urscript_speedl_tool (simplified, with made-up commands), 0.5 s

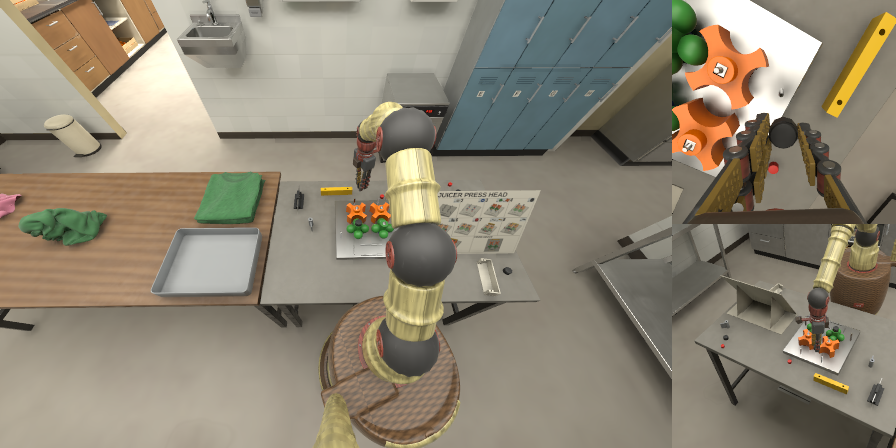R 118 780 737, 0 100 1, -52 -1 85, 29. Base. Camera 1739, 0 84 55, 100 0 0

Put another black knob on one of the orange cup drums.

speedl(in_tool([0.124, -0.121, 0.021, 0.01, -0.01, -0.98]), a=5)
rq_move(216)
set_base([0.000, 0.000, 0.000])
